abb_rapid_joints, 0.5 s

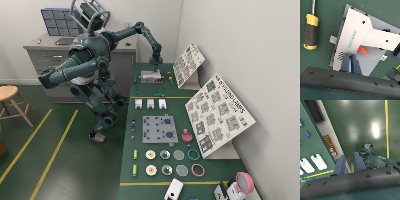R joints 122 90 -104 119 -81 105 109, 330 -409 120, 0 1 -100, -98 -19 -1, 29. L joints 115 20 -125 80 119 -71 162, 528 117 56, 0 0 -100, -92 -40 0, 8. Torso joints 265. Base. Camera 761 -1130 695, -17 78 -61, 97 24 4
T_ROB_R: MoveAbsJ [121.6,90.0,-104.2,118.8,-80.8,104.7,109.0], vmax, fine, tool0;
T_ROB_R: g_MoveTo 29.0;
T_ROB_L: MoveAbsJ [114.8,19.9,-124.8,80.4,118.9,-70.9,161.9], vmax, fine, tool0;
T_ROB_L: g_MoveTo 7.9;
Set_torso [265.0];
Set_base [0.0,0.0,0.0];

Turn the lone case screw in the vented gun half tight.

T_ROB_R: MoveAbsJ [121.7,89.9,-104.1,118.8,-80.7,104.8,109.0], vmax, fine, tool0;
T_ROB_L: MoveAbsJ [111.3,22.0,-118.7,80.7,113.4,-74.5,111.5], vmax, fine, tool0;
T_ROB_L: g_MoveTo 0.0;
Set_base [0.0,-0.1,0.0];
